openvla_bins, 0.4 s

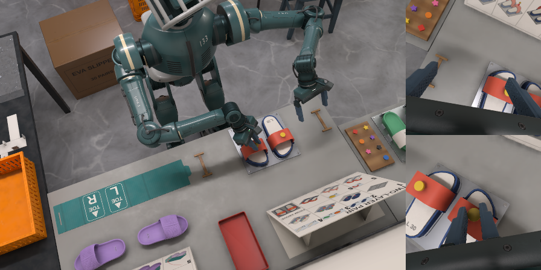R 212 38 1351, 53 57 63, -43 82 -38, 20. L 426 -95 1319, 32 75 58, -83 52 -21, 110. Base. Camera 1364, -4 -43 -90

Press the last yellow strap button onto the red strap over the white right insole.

127 125 138 127 128 126 34 154 119 141 128 124 121 255 128 128 128
